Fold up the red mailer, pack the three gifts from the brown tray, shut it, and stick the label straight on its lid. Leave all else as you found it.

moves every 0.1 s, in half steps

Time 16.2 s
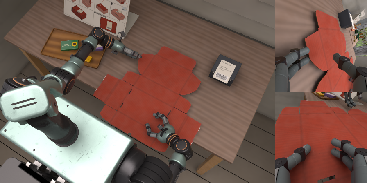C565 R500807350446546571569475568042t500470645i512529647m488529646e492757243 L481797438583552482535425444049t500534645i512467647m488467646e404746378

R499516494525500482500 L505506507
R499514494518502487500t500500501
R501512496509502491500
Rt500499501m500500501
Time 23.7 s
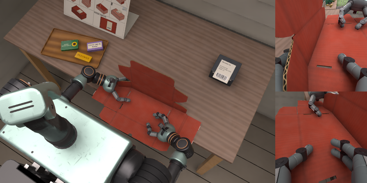C565 R500807350444548567570483570037t500474644i512528647m488528646e494758245 L473806389589538474466515407072t500544645i512455647m488455647e384761339

R499500496492498501500t500493501i500504500m500503501
R490482488503494496500t500493501i500505500m500504501
R477464480516488490500t500494501m500503500 Lt500504502
R457466465532480478500m500502500
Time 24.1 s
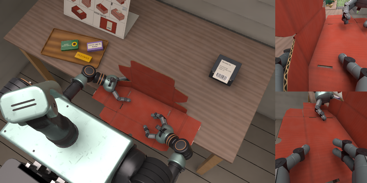C565 R496802346443547567564475573048t500467646i512532647m488532647e492757242 L473806390589538474466514407074t500546646i512455647m488455647e384761339

R444478455541474472500 Lt500504501
R437486450545470468500
R436488452547468469500 Lt500501500i500502500m500502500
R440494457547470469500 Lt500496500i500505500m500505500
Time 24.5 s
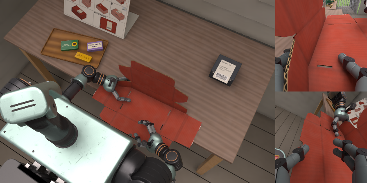C565 R484799337439540568542444571050t500466646i512533647m488533647e482752232 L473806390589538473466514407073t500545646i512455647m488455647e385761340

R443502463545472470500
R450524480532480478500 Lt500495500i500505500m500505500
R463546503516488490500 Lt500494500i500505500m500505500
R482550526 Lt500496500m500503500
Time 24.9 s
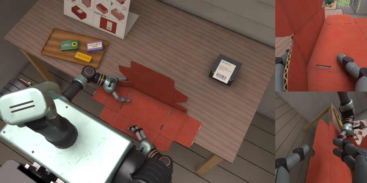C565 R473804333435534568522423560050t500466646i512533647m488533647e474749232 L473806389589538473466514407065t500543645i512460647m488461647e385761339

R498540540 Lt500497500i500502500m500501500
R513512546 Lt500498500
R520484541 Li500501500m500499500
R518458529
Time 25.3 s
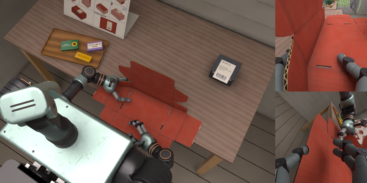C565 R475805341434534567522423560051t500465646i512533647m488533647e475753240 L473806389589537474467514407065t500543645i512460647m488461647e384761339

R513442520 Lt500499501
R513436524t500502499 Li500501500
R517440535t500504499
R523452546t500506499
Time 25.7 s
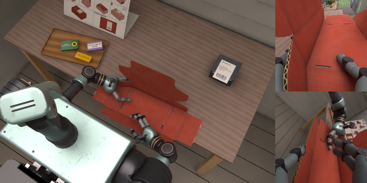C565 R478793346435535567522423561056t500460646i512533647m488533647e474754241 L473806389589537474467514407065t500542645i512459647m488460647e385761339

R530462555t500508499 Lt500501500i500501500
R531478559t500509499
R531494561t500510499
R528506555t500509499
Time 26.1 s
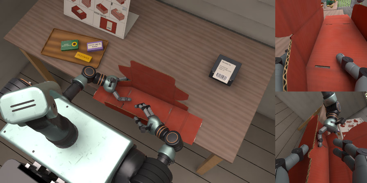C565 R483790356434534567522424561050t500465645i512533647m488533647e479758250 L474806390589537475467515407065t500541645i512458647m488459647e385761339

R525514548t500508499
R521516536
R514514526
R508510515
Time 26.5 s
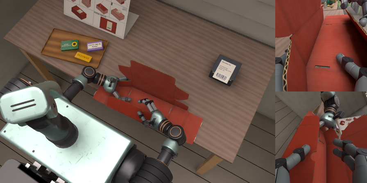C565 R487792362434534567522424561047t500469645i512533647m488533647e484760256 L474806390589537475468515407065t500541645i512458647m488459647e385761339

Rt500504500
Rt500502500
Rt500501500
R502502502
R503494494502498498500t500499500
